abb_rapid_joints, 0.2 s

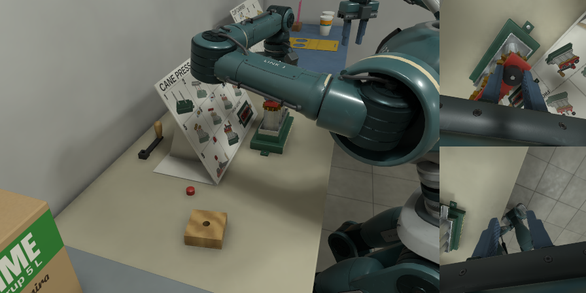R joints 107 73 -82 113 -75 110 -106, 370 -341 251, 1 0 -100, -51 -86 -1, 41. L joints 99 18 -90 99 99 -92 -139, 412 12 164, 0 0 -100, 64 77 0, 28. Torso joints 338. Base. Camera -116 742 570, 60 -58 -55, -71 -71 -2
T_ROB_R: MoveAbsJ [107.4,73.1,-81.7,113.4,-74.8,110.2,-106.1], vmax, fine, tool0;
T_ROB_R: g_MoveTo 40.7;
T_ROB_L: MoveAbsJ [98.9,17.7,-89.6,98.8,99.0,-92.1,-138.6], vmax, fine, tool0;
T_ROB_L: g_MoveTo 28.2;
Set_torso [337.7];
Set_base [0.0,0.0,0.0];

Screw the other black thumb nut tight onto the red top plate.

T_ROB_L: MoveAbsJ [98.8,17.7,-89.6,98.8,98.8,-92.1,-139.6], vmax, fine, tool0;
T_ROB_L: g_MoveTo 41.2;
Set_base [0.1,-0.1,0.0];
